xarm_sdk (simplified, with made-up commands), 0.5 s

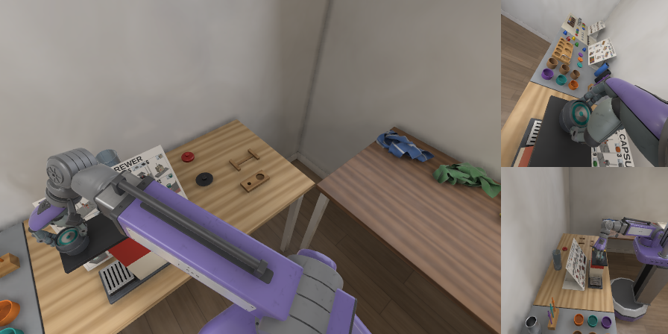R 491 363 334, 0 0 -100, 26 97 0, 49, tips 15 15 122, 24 80 123, 6 79 123, -8 28 65, -17 31 56. Base. Camera 21 130 894, 55 -36 -75, -55 -84 0
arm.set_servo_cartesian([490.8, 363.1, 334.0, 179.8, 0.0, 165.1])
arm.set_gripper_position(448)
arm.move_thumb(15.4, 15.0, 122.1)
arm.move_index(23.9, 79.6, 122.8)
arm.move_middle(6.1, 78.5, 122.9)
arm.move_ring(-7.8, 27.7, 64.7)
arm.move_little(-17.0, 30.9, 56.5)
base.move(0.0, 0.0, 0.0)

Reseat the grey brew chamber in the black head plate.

arm.set_servo_cartesian([491.0, 363.1, 327.2, 179.8, 0.0, 165.1])
arm.set_gripper_position(313)
arm.move_thumb(16.4, 44.0, 114.1)
arm.move_index(22.5, 65.8, 121.8)
arm.move_middle(6.1, 61.5, 117.9)
arm.move_ring(-7.8, 28.7, 62.7)
arm.move_little(-16.6, 31.1, 56.9)
